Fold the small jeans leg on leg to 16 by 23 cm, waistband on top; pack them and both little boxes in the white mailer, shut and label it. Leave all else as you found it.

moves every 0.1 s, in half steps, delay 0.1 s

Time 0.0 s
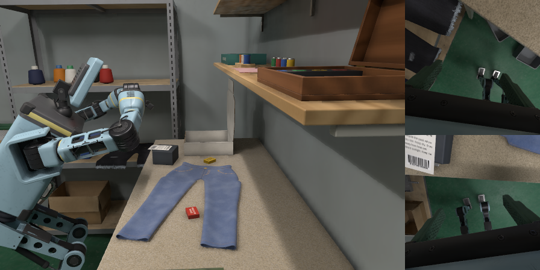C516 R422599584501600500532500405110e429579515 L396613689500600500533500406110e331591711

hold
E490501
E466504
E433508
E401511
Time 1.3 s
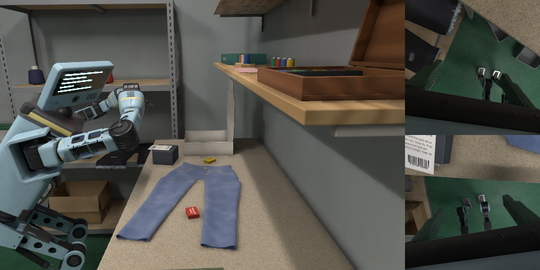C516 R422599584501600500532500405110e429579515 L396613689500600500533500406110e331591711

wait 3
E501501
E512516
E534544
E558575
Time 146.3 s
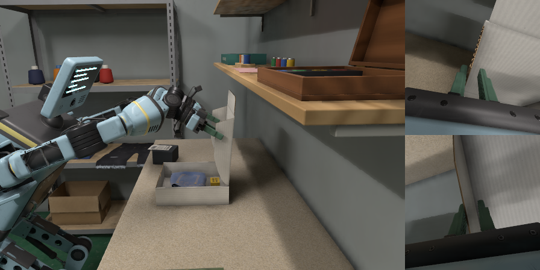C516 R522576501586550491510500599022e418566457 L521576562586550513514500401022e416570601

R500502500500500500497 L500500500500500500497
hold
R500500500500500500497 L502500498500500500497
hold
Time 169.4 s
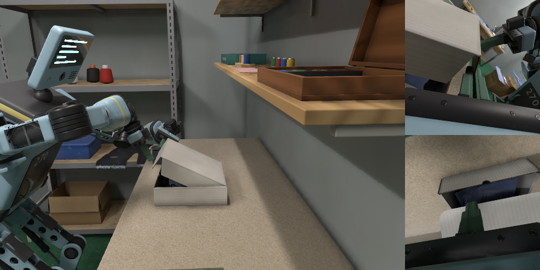C516 R453605519544590501498500600000e414550443 L457607554488521403417445498003e393615631

hold
R502500500
R506500500
R510500500
R512500500
R512500500
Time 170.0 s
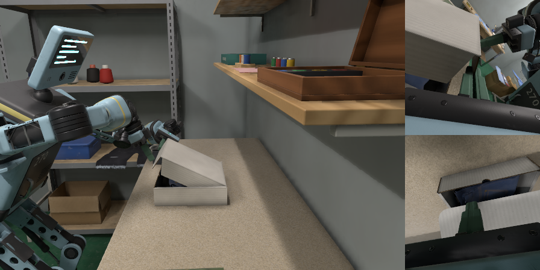C516 R455605519544590501498500600000e414550444 L457607554487521403417445499003e393615630

R508500500
R506500500
hold
hold
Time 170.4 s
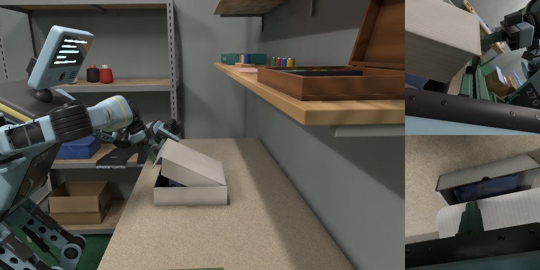C516 R456605519544590501498500600000e414550444 L457607553488521403417445498003e393615630

hold
L498500500500500498515
L498500500500500498508
hold
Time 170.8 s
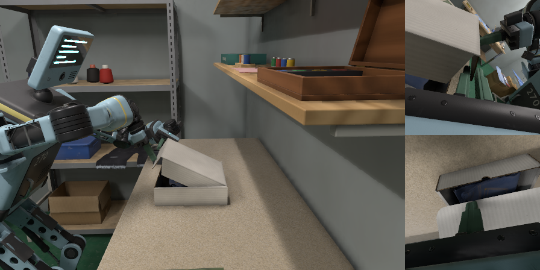C516 R456605519544590501498500600000e414550444 L457606553488521403416445498017e393615631

hold
hold
hold
L502500504
L504498512
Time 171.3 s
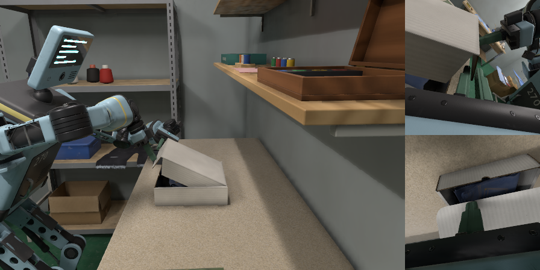C516 R456604519544590501498500600000e414550444 L457607554488522403416446498011e393615631

L505496522
L505494530
L505492536
L505490540
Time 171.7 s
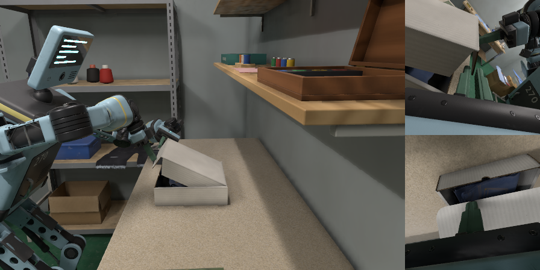C516 R456604519544590501498500600000e414550444 L457605559488521403416446498011e393614632

L505492534
hold
hold
hold
